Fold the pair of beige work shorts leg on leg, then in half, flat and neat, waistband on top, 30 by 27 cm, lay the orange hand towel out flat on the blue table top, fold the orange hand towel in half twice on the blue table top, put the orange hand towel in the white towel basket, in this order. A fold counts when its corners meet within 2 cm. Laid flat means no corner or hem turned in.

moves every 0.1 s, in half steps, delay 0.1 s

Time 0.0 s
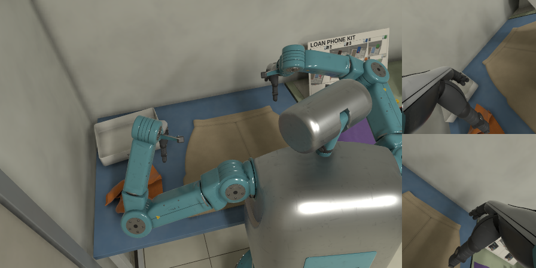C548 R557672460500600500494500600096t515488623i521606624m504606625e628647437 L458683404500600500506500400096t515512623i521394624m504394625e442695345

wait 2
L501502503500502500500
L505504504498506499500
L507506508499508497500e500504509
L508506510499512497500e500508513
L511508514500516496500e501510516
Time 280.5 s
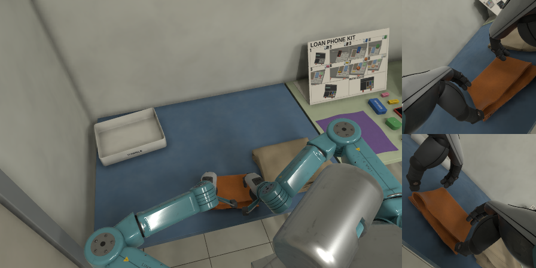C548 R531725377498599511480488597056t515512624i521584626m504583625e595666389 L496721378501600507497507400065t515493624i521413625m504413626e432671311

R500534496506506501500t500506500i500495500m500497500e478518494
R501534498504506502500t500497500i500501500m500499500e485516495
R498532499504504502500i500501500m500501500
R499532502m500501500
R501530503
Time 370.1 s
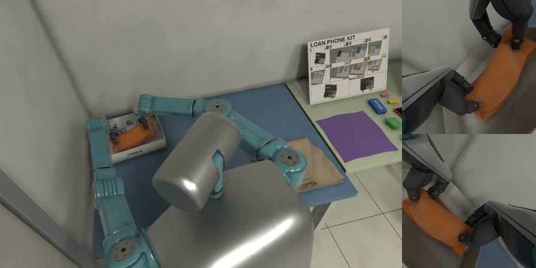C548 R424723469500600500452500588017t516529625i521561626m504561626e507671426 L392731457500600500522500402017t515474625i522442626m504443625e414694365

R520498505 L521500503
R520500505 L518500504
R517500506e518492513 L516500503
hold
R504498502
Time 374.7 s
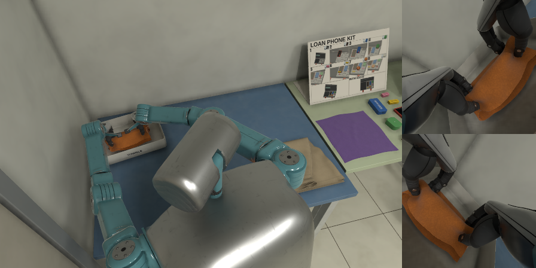C548 R418731469497600506452493588017t516529625i521561626m504561626e500677420 L385733457497600507521507403016t515474625i522442626m504443625e412697362

R494500513508500502500 L497502512506500501500
R496502509505500503500 L497502507505500503500
R497500507 L497502507
R497500505502500501500
L499500502502500501500
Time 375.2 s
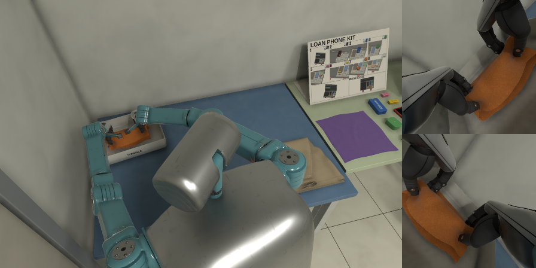C548 R417731472496599511453488587017t516529625i521561626m504561626e498677419 L385733459496599511521511403016t515474625i522442626m504443625e412697363

hold
L500502500
hold
R502498501 L499498502
R502494501 L500492500
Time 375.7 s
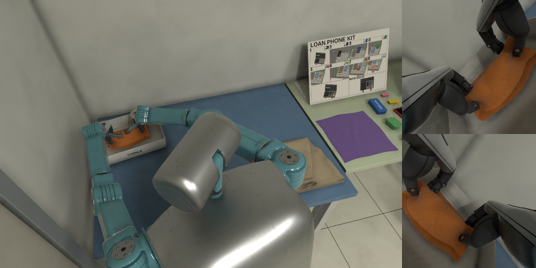C548 R417731472496599511453488587017t516529625i521561626m504561626e498677419 L385733459496599511521512403016t515474625i522442626m504443625e412697362

R500490500 L500486500
R499486497 L500482500498500499500
R501484498498500499500 L502476501
R503484497 L504476500498500499500
R504482495498500499500 L505474498498500499500
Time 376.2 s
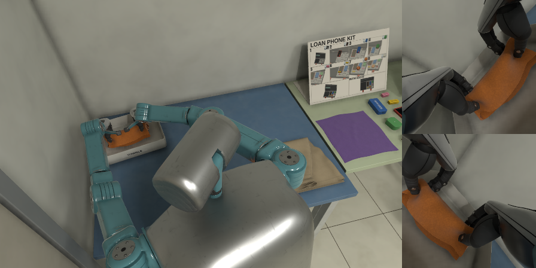C548 R417728472496599511453489587017t516529625i521561626m504561626e499676420 L385729459496599511521511403016t515474625i522442626m504443625e412696363

R507478494496500498500 L506476496496500498500
R510478493 L507476494496500498500
R513478491495500497500 L513476491496500498500
R517478488495500497500e522478519 L517478488496500498500
R517478486494500499500e526478521 L518482484495500497500
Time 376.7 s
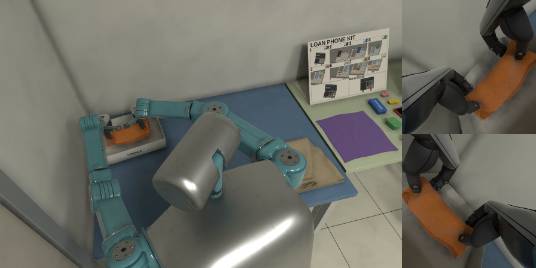C548 R420722469498600507453493588017t516529625i521561626m504561626e504671424 L388722457497600508521508403016t515474625i522442626m504443625e411695363

R520484485495500497500e522484519 L518484484495500497500
R517486486495498497500e521488516 L517488486495500497500
R517490488495500497500 L517490488495500497500
R518492490495500497500 L516492490495500497500
R516494490495500497500 L516494490495500497500
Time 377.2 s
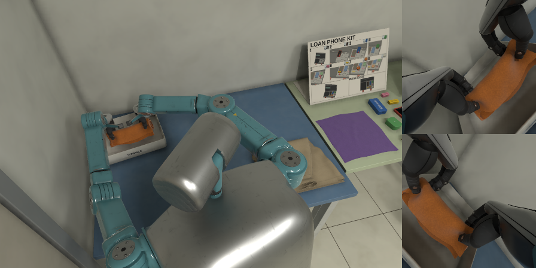C548 R424719466499600503453497588017t516529625i521561626m504561626e508668428 L392719454499600503522503402016t515474625i522442626m504443625e411696362

R513496491495500497500 L515496491495500497500
R510498493 L510498493
L505498498498500499500
hold
hold
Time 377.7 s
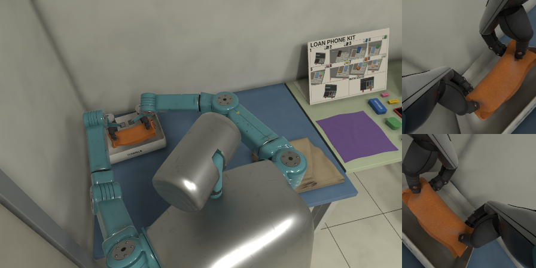C548 R427718464500600500452500588017t516529625i521561626m504561626e511667430 L395718452500600500522500402016t515474625i522442626m504443625e412696363

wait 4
R497500503 L497500503
R493500506 L493500506
R490502507502500501500 L490500507502500501500
R490502507 L490502508
R490502508502500501500 L490502508502500501500
